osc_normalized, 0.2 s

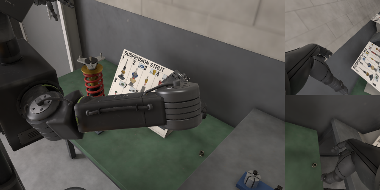R 563 -276 204, -1 0 -100, 84 -54 -1, 40, tips 12 5 104, 20 81 106, 4 34 54, -9 33 91, -17 31 46. L 401 451 461, 41 -43 -81, -71 41 -57, 81, tips 13 10 103, 18 -89 104, 3 -90 105, -11 -90 102, -24 -88 86. Base. Camera -37 -694 835, 51 63 -59, 78 -63 0

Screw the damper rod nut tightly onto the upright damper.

[0.068, -0.142, -0.246, 0.008, -0.006, -0.182, 0.01, 0.000, 0.000, 0.000, 0.000, 0.000, 0.000, 0.000, 0.000, 0.000, 0.000, 0.000, 0.000, 0.000, 0.000, 0.000, 0.000, 0.000, 0.000, 0.000, 0.000, 0.000, -1.00, 0.000, 0.000, 0.000, 0.000, 0.000, 0.000, 0.000, 0.000, 0.000, 0.000, 0.000, 0.000, 0.000, 0.000, 0.000, 0.000, 0.000, 0.000]
